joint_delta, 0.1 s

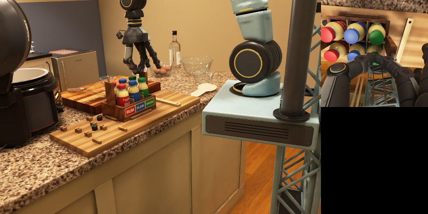R joints 14 9 5 123 0 47 96, 546 -72 205, 1 2 -100, -26 -96 -2, 0, tips 0 -11 174, 30 103 173, 0 5 176, -30 105 172. Torso joints 551. Camera -44 982 470, 40 -85 -34, -91 -41 -5

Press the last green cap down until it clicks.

R502538495456498506495501t500506496i500491504m500488493r500492505
